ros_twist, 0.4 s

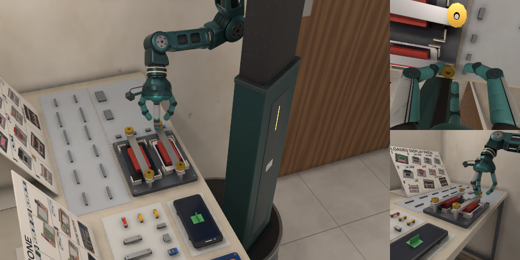R 122 251 69, -1 0 -100, 60 -80 -1, 46, tips 0 -34 153, 26 15 152, -26 15 152. Base. Camera -661 1200 1030, 43 -64 -63, -82 -58 3

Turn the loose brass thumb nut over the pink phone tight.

twist: {linear: {x: -0.050, y: 0.089, z: 0.000}, angular: {x: 0.00, y: -0.01, z: 0.11}}
gripper: {position: 0.043}
thumb: {thumb_x: 0.000, thumb_y: 0.003, thumb_z: 0.000}
index: {index_x: 0.000, index_y: 0.000, index_z: 0.000}
middle: {middle_x: 0.000, middle_y: 0.000, middle_z: 0.000}
cmd_vel: {linear: {x: 0.000, y: 0.000}, angular: {z: 0.000}}
